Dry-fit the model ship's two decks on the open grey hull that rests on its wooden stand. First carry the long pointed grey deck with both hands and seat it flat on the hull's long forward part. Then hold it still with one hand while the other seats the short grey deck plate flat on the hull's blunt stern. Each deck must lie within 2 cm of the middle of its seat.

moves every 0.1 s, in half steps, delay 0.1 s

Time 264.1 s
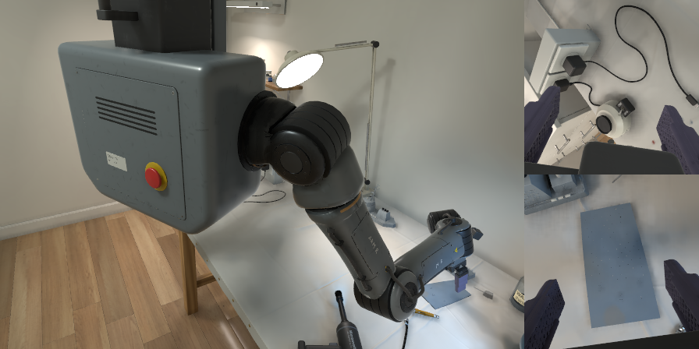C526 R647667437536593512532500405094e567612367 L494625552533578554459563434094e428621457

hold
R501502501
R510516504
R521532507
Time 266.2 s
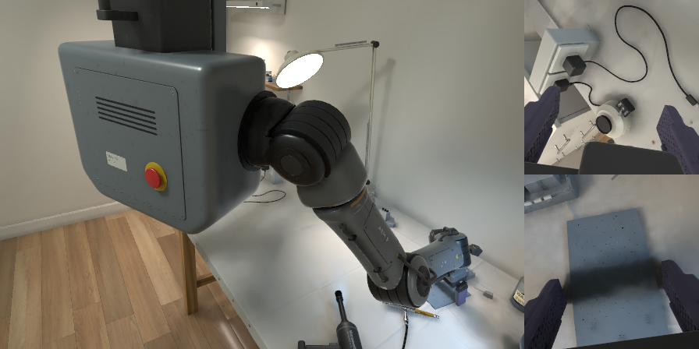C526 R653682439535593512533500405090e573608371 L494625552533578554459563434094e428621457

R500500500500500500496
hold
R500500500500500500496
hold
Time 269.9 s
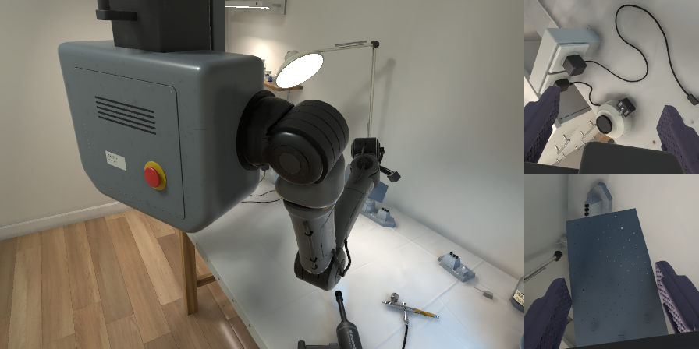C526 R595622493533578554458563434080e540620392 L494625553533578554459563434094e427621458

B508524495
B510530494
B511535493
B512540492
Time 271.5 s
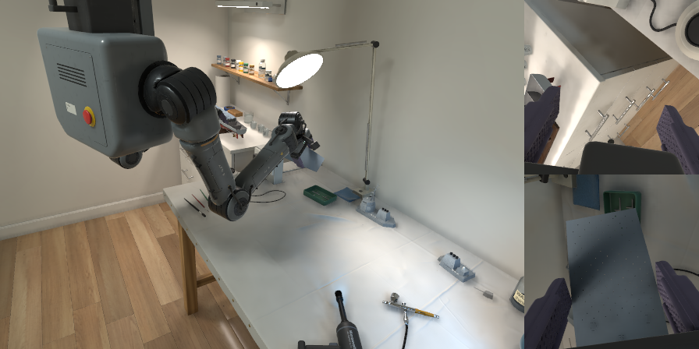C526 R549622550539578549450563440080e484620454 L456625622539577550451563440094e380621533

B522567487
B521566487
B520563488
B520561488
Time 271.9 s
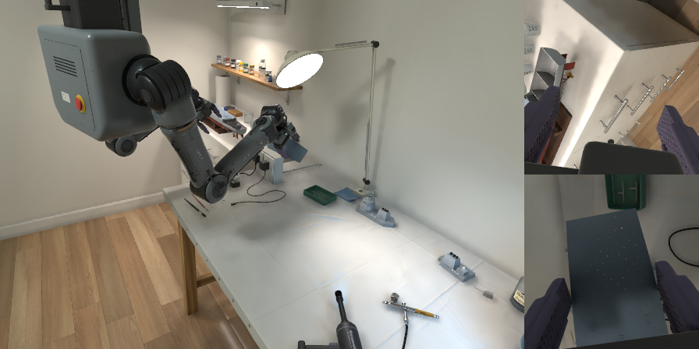C526 R535622570541578548448563442080e466620477 L445625646541577548448563442094e365621560

B519558488
B517554489
B516550491
B515546491
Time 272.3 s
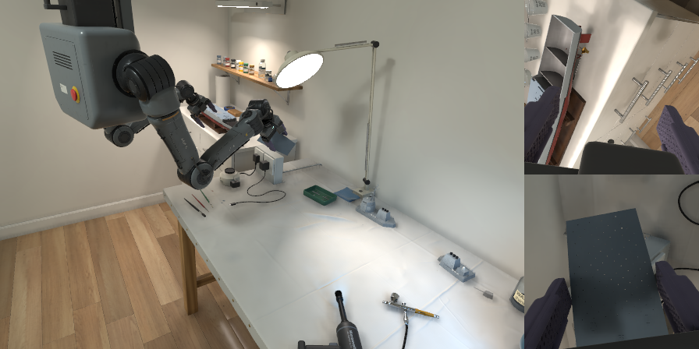C526 R524622588542578546446563444080e452620498 L437624667543578547446563444094e354621584

B513541492
R501500499 B511536493
B509530494
B508524495
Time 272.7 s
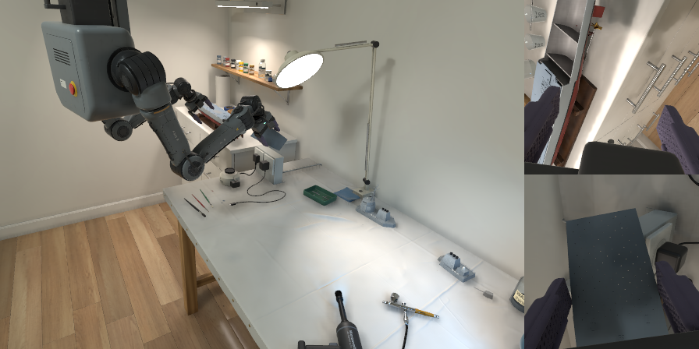C526 R517622600543578545445563445080e442620513 L431625681544578545445563445094e346621602

B506519496
B504513497
B502507499
B501503500
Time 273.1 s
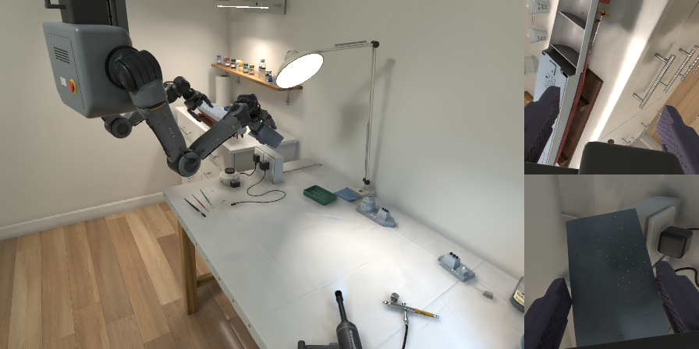C526 R514622605544578545444563446080e437620520 L429624687544578545445563446094e343621610

B501505499
B502512497
B503519496
B505525495
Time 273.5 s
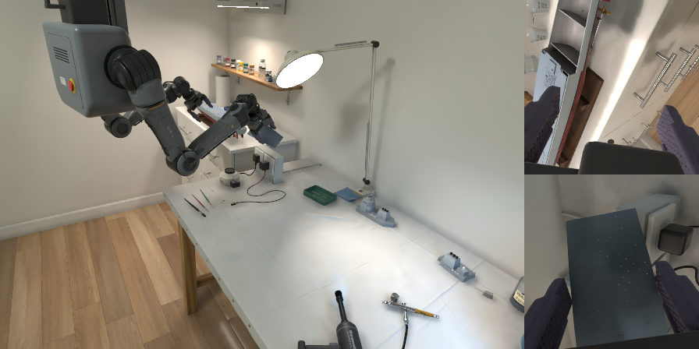C526 R513622607544578544444563446080e435620522 L429625689545578545444563446094e341621613

B506531494
B507537493
B508542492
B510546490
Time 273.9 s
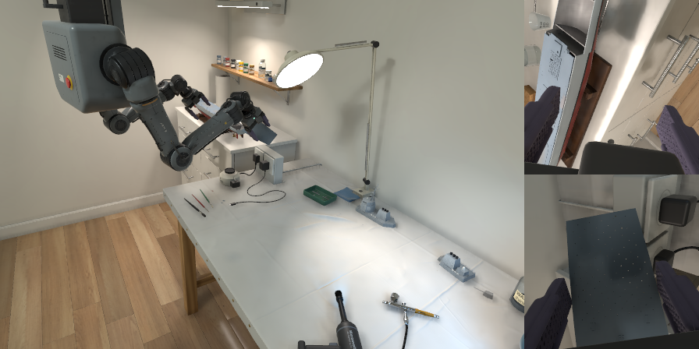C526 R506622616545578544443563447080e428620532 L423625700545578544443563447094e335621624

B511551489
B511555488
B512559488
B512562488
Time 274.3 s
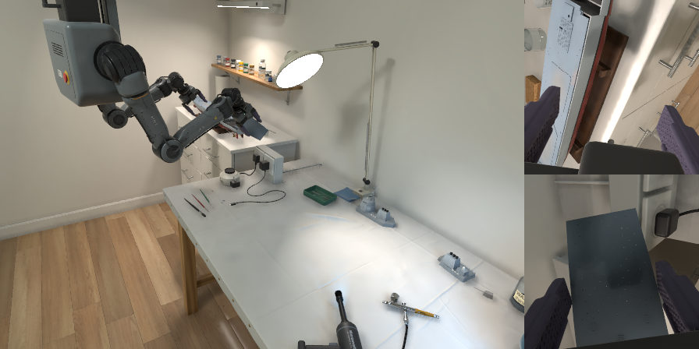C526 R495622631546578542441563449080e415620548 L416625718547578542441563449094e326621644

B513565487
B514567486
B514569485
B514570485
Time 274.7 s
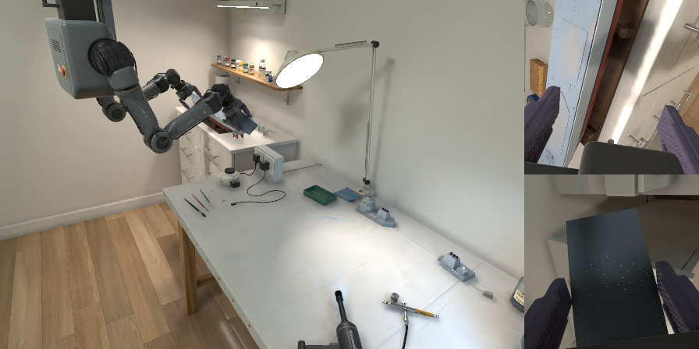C526 R483622650548578540439563451080e399620571 L407625740549578540439563452094e314621669

B514571486
B515571486
B515570486
B514568486
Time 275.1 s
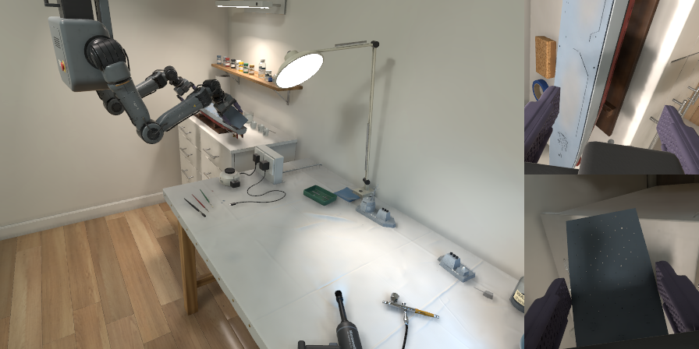C526 R470623672550578538437563454080e383620596 L398625765550578538437563454094e302621698

B513567486
B513565486
B513563487
B512559488
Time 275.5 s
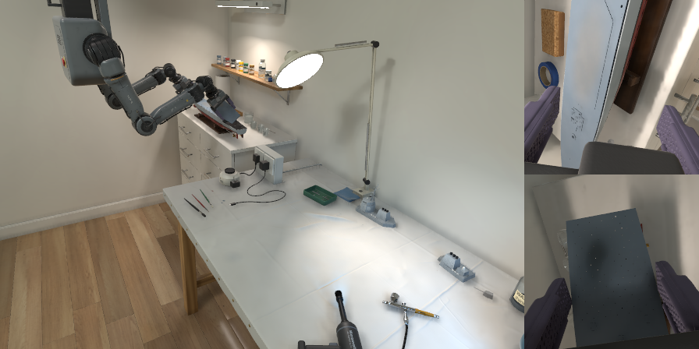C526 R459623692551578536435563457080e369620620 L391625788552578536435563457094e293621726

B511555489
B510550490
B509546490
B508541491
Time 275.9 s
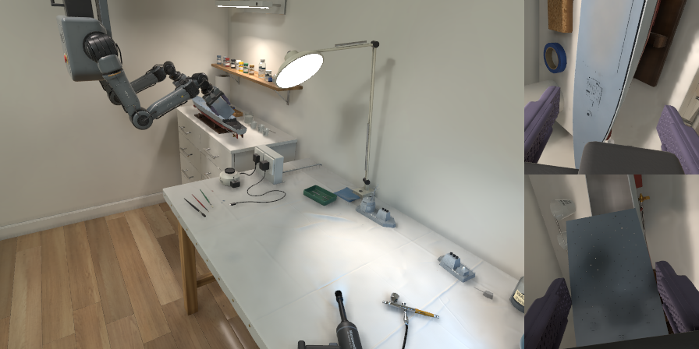C526 R451622709553578534434563459080e358620641 L387625807553578534434563459094e286621749

B507536493
B506530494
B504525495
B502518496
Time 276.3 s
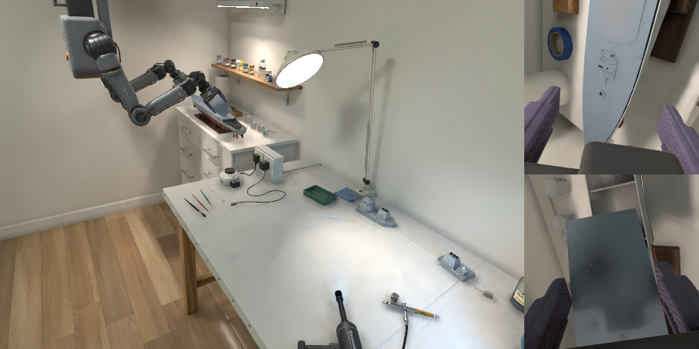C526 R446622720553578533433563461080e352620654 L384625820554578533433563461094e281621764

B500512498
hold
hold
hold
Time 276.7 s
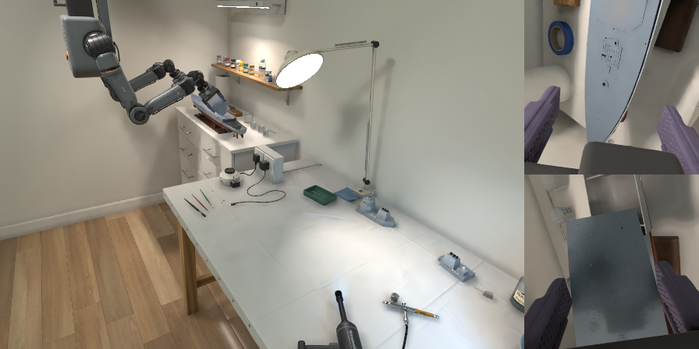C526 R444623723554578533432563461080e349620659 L382625823554578533433563461094e279621769

hold
hold
hold
hold
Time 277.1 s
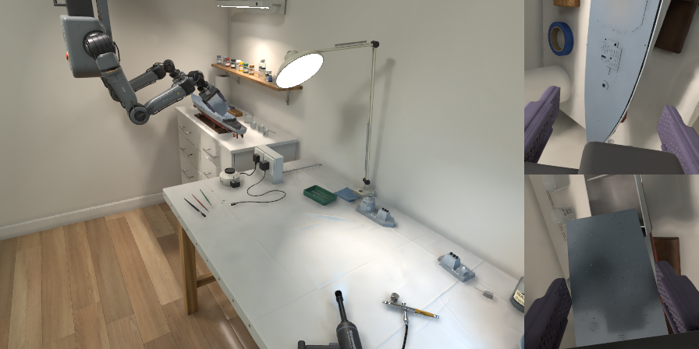C526 R444622722554578533432563461080e349620659 L382625823554578533433563461094e279621769

R507500493493502504500 L504502504496500507500
R511502486484506510500 L507502507490500515500
R520504480477508514500 L513502510487500521500
R521504476473508515500 L513504513484500524500
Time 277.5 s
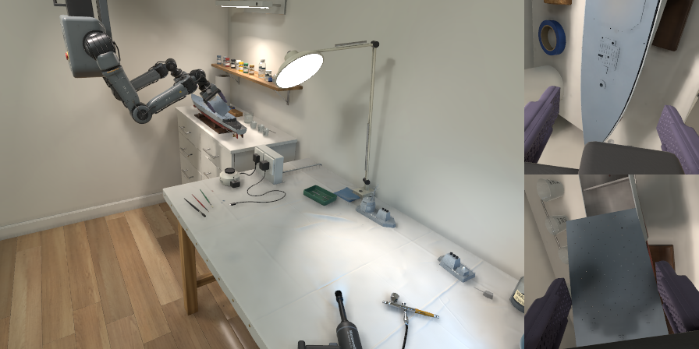C526 R446623720551583525429556458080e352618659 L383625824548583529428556458094e284619769

R519506476472508517500 L510506513484498527500
R520506475470508515500 L511506511484498527500
R520506475469506517500 L513504513484500527500
R521506473470504518500 L513504513484500524500
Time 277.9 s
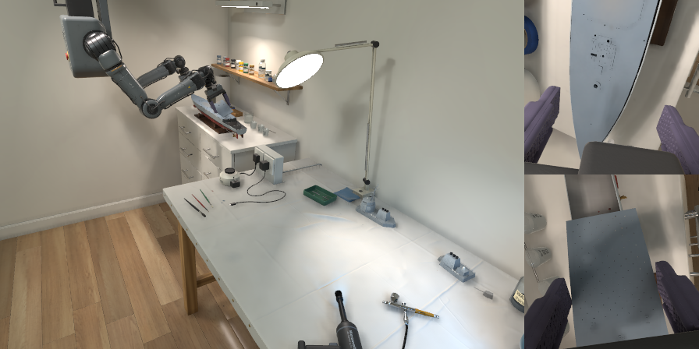C526 R451624715541591502420537452080e364612660 L386626826530594518420535452094e297612773

R524510473470504518500 L514506514484498524500
R524512470470502518500 L515508516484498527500
R528516469472502517500 L518508519486500525500
R530522470474500517500 L520510520487500521500
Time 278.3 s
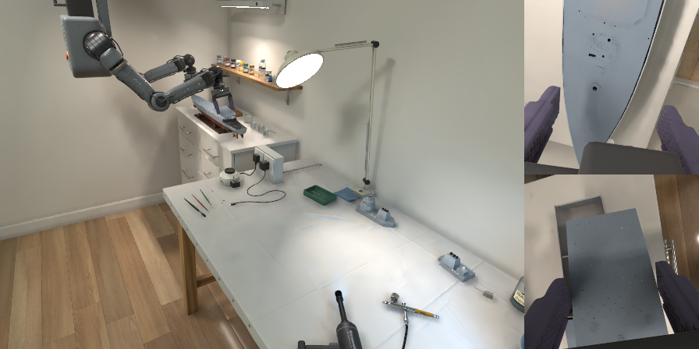C526 R456627708527594480416514448080e375604663 L389628830511599507415513449094e309602780

R530528470482500513500 L520514520490500515500
R527532473489500508500 L518516519494500511500
R516522485 L510510513
hold
